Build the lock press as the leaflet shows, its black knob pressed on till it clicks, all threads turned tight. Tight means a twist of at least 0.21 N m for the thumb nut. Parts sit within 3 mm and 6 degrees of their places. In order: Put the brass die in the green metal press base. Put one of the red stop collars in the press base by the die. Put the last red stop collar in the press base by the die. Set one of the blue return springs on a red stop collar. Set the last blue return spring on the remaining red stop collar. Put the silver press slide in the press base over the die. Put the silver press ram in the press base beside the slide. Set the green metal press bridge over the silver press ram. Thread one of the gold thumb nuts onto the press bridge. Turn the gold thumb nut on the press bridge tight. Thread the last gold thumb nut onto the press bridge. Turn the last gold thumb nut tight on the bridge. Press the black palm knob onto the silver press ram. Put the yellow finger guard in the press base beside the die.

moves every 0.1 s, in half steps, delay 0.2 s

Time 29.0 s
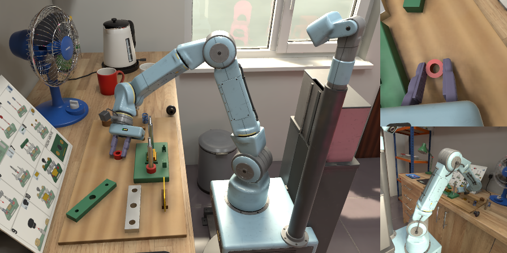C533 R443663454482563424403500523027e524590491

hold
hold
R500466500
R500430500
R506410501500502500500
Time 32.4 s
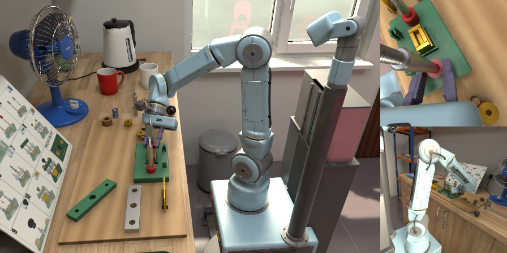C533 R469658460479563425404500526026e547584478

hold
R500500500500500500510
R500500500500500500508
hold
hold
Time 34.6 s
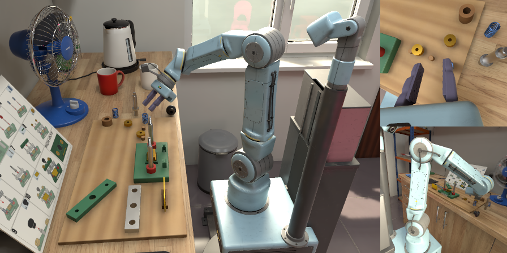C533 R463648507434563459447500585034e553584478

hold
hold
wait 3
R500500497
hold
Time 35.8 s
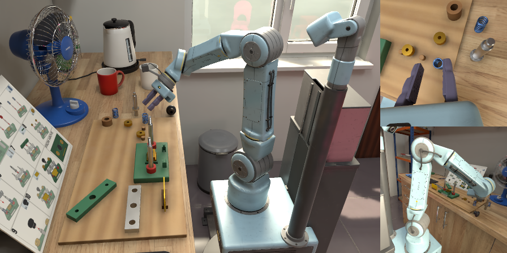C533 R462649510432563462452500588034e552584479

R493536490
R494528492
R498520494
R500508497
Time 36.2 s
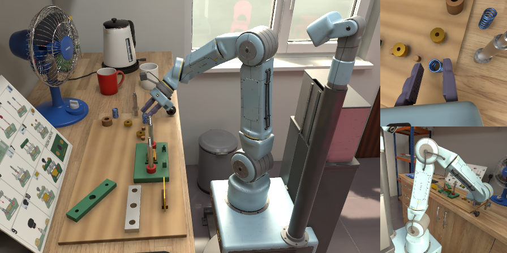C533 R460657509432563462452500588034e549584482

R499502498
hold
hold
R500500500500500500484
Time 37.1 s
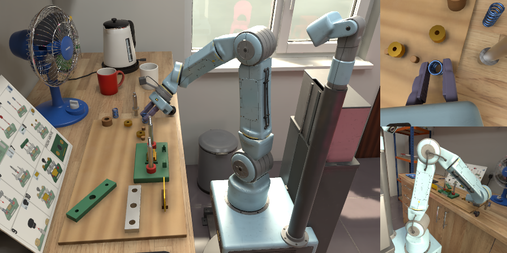C533 R460660508432563462452500588022e548584483

hold
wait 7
R504472485500502500500
R508444467
R512434443500502500500e559498448
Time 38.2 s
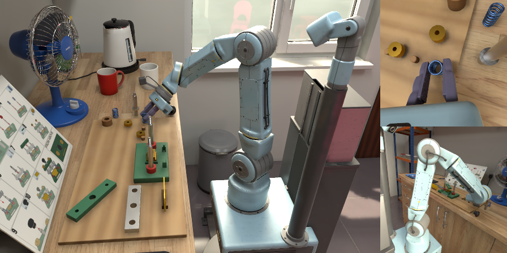C533 R460660508432563462452500588021e548584483

R514436429500504500500
R518432417
R519436418500504500500
R515440424
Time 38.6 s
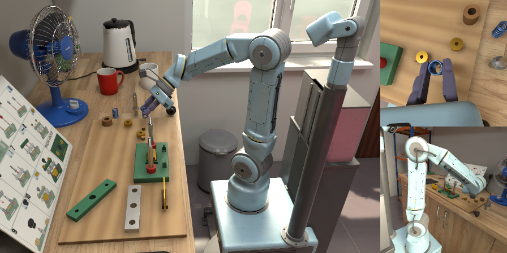C533 R462647497431563464454500589021e560584472

R517438422500504500500
R517438422
R516442425500502500500
R512462439498502501500e536512475
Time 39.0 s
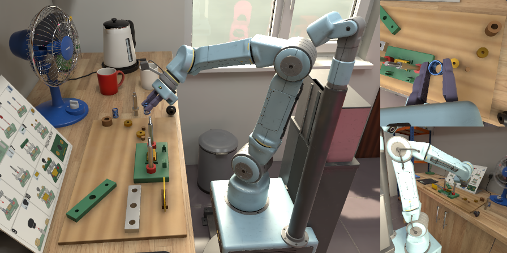C533 R466633479430563466457500590021e574586461

R508484457e528508494
R505496476e517504502
R503498490e507502500
Re502500499
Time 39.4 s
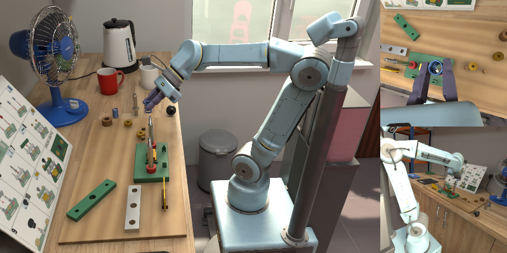C533 R469625466430563467458500591021e582589455

hold
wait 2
R501502494
R502502489
R504502489
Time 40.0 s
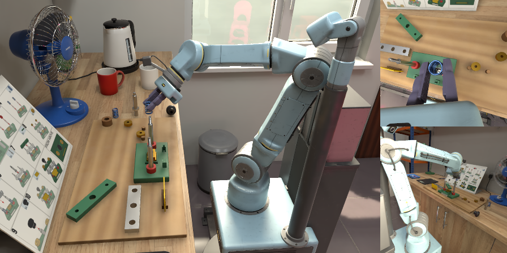C533 R469624464430563467458500591021e583589455

R504506495
R500512497
R499518498
R500530500500502500500
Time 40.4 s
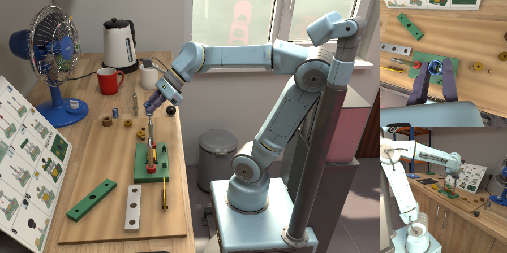C533 R470625463430563467458500591021e584590454

R501542502
R500556500
R500568500
R500578500
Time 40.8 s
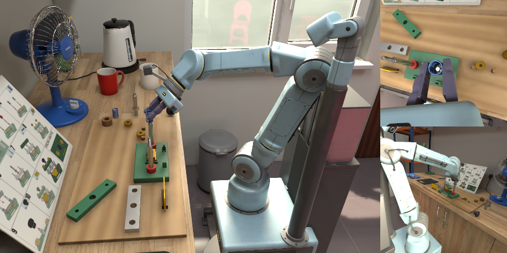C533 R470632462429563468459500591021e584590455

R501574502
R501552502
R502526499
hold
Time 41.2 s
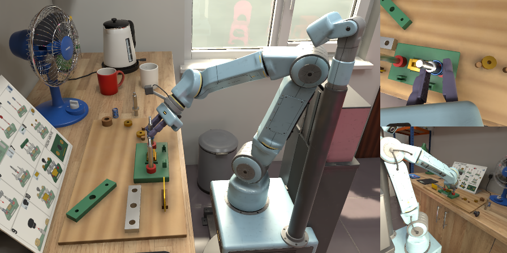C533 R470648462429563468459500591021e580588459

R500502500
hold
hold
hold
Re502498516
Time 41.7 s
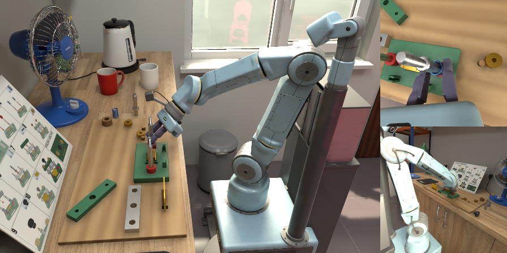C533 R470651462429563468459500591021e579588460

Re504496525
Re504498525
Re504498522
Re503498520
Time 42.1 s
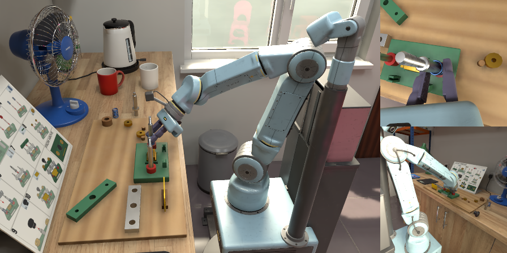C533 R470651462429563468459500591021e580587463

Re503498520
R500500500500500500515
Re501500514
R498500501
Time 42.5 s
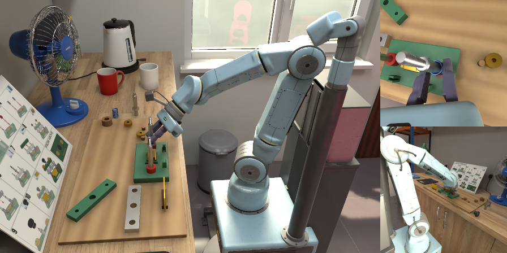C533 R470651462429563468458500591021e580587468

hold
R500488500
R500462503500502500500
R498436504500510500500
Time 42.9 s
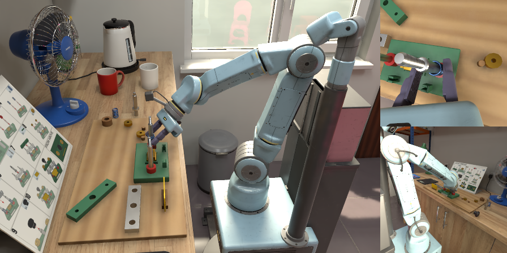C533 R470651462429563468459500591036e580587470

R498420504500522500500
R494416509500532500500
R487422522500536500500
R477440540500536500500e487506460
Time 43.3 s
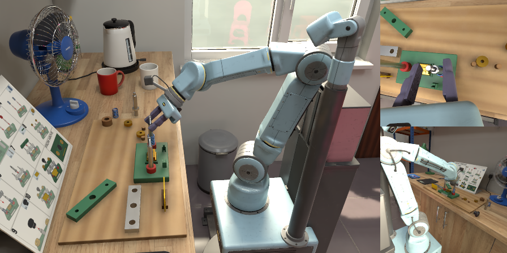C533 R469636463426563476469500595036e585589463

R466476561500536500500e469494488
R458508574500536500500e455488504
R454526579501536502500e446486501
R458534574501536502500e441488494
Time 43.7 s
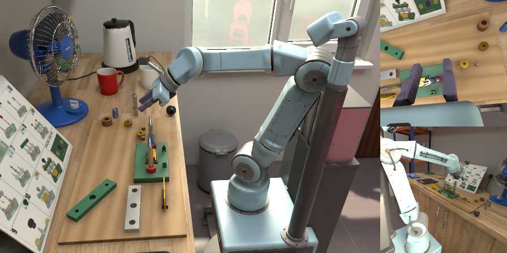C533 R463627474423563497497500600036e583590454

R460536570500534500500
R463534568500532500500
R470530557500528500500
R475524546500524500500
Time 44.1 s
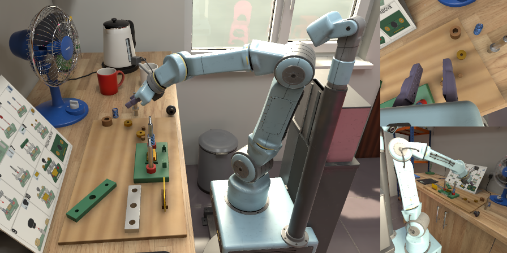C533 R455633488424563516520500598036e570587454

R475522544500522500500
R479520538500518500500
R482518533501516502500
R484516532501516502500
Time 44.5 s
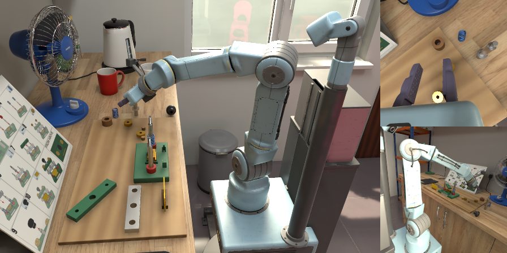C533 R448639501429563531540500591036e558586453

R484516532500516500500
R484516532500514500500
R481518534500516500500
R479518538500518500500
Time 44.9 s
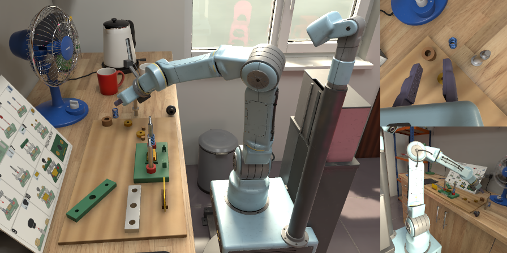C533 R445642507433563539550500587036e548587450

R478520541500520500500
R480524540500520500500
R481532534500516500500e436524481
R484534529500512500500e445522486
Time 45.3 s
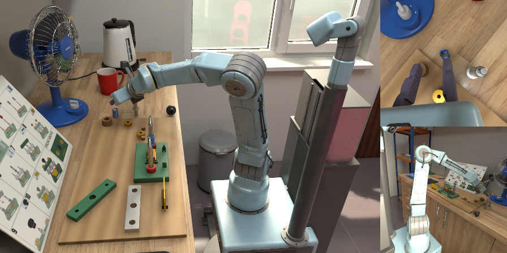C533 R440647517439563549563500578036e535590445

R493520518500508500500
R499506506
hold
hold
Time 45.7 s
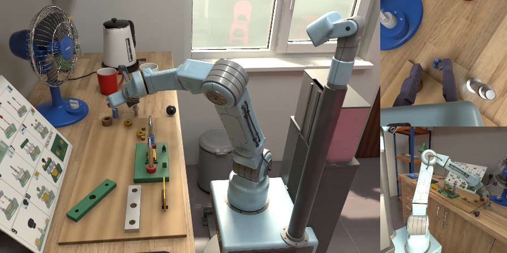C533 R437652522444563554569500572036e524595442

R500500500
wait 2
R498518504e490504503
R493536508e479506508
R490542507e476506511
R491536504e478504511
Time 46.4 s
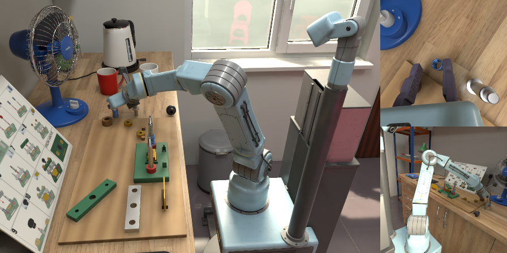C533 R437654522444563553569500573036e523595443

R491528502e484504509
R494518499e489504506
R497508500
hold
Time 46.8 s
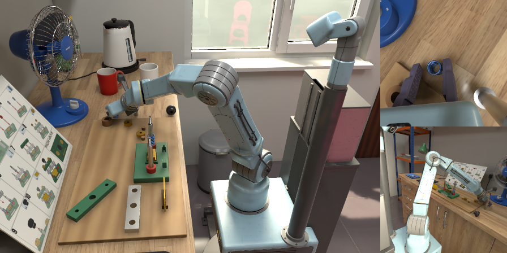C533 R435662523444563554569500572036e518597445

R500500500
hold
R500500500500500500482
hold
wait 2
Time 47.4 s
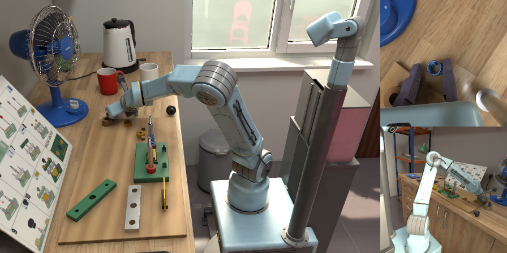C533 R434663523444563554569500573036e518597445

R500500500500500500493
hold
hold
hold
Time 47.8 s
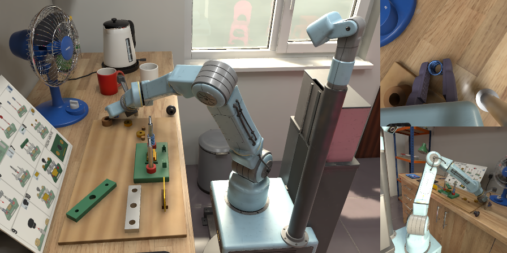C533 R434663523444563554569500573021e518597445

R503472488500492500500e521492494
R508444474500482500500e547484492
R514434459500472500500e570472507
R516440451500468500500
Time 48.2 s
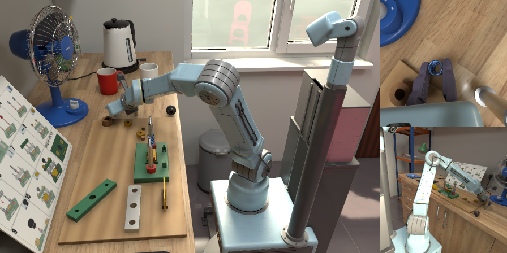C533 R435659521441563551566500575021e519596445

R518452451500470500500
R515464454500472500500
R516468455500474500500
R518472454500474500500
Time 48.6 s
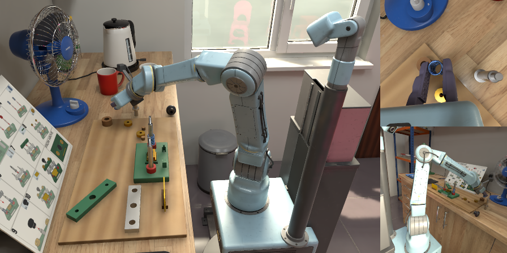C533 R438647511431563536547500588021e536590448

R517478452500476500500
R518478451500476500500
R519478446500474500500
R521480442500472500500
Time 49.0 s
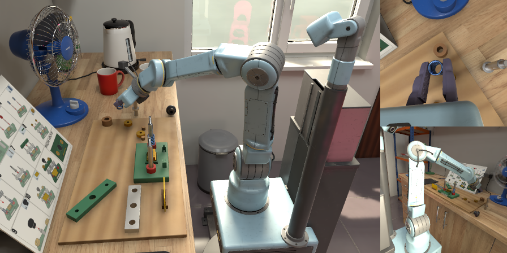C533 R442641501426563523529500596021e549587452

R525480434500468500500
R529478428500466500500
R529478426499466498500
R531478424499464498500
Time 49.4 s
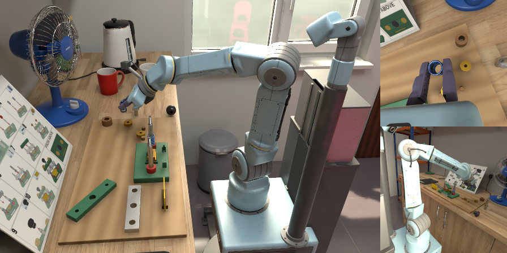C533 R448636487422563505506500600021e559587451

R531478424500464500500
R531478424500464500500
R531478424500464500500
R531478424500464500500
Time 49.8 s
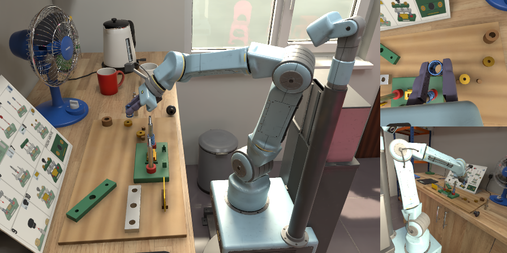C533 R455631470424563484479500598021e568588449

R532478423500462500500e531500524
R532478423499462498500e529498536
R532478426499464498500e520498527
R534480425500464500500
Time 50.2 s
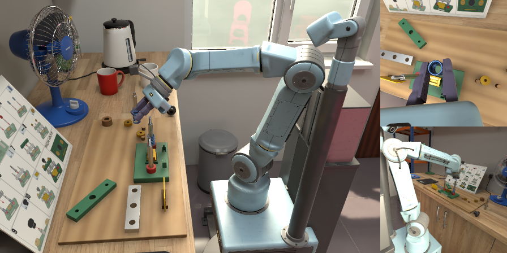C533 R462626453431563463453500588021e576588451

R531490434500470500500
R523502450500478500500
R513506468500486500500
R506504485
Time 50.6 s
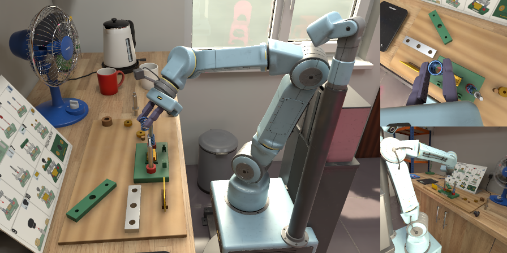C533 R469623439442563448433500574021e579588456

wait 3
R500500500
hold
R502500496
R505500494
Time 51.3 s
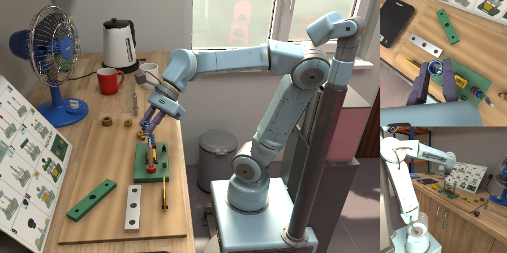C533 R470624435444563446430500571021e580588456

R507502492
R505504494
R503510498
R502516499
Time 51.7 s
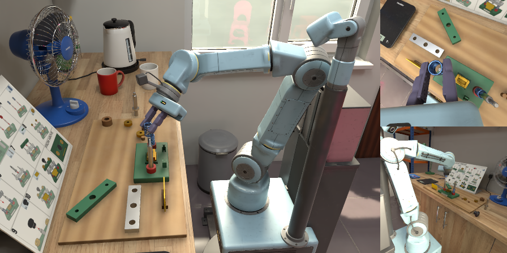C533 R471624434444563446430500571021e581589456

R500526500
R500538500
R500552500
R500566500
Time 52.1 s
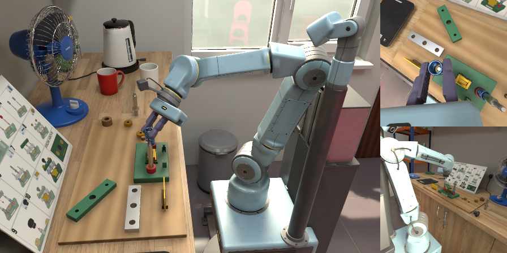C533 R471629434444563446430500571021e581589456

R500574500
R501578502
R501560502
R500532500
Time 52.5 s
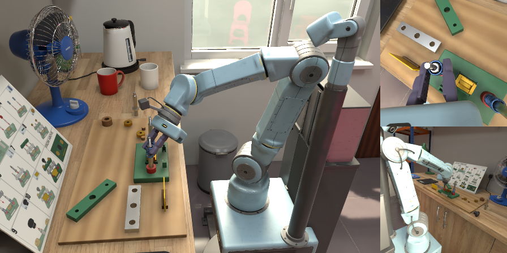C533 R471644434444563446430500571021e579588458

R500512500
hold
hold
hold
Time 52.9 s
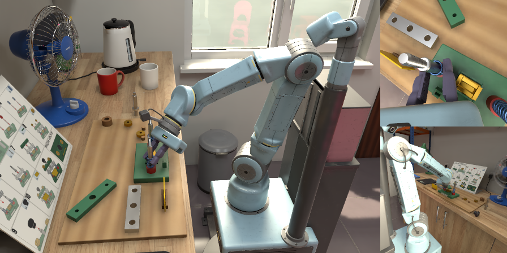C533 R471651434444563446430500571021e575587460

R500500500
R500500500500500500524
hold
hold
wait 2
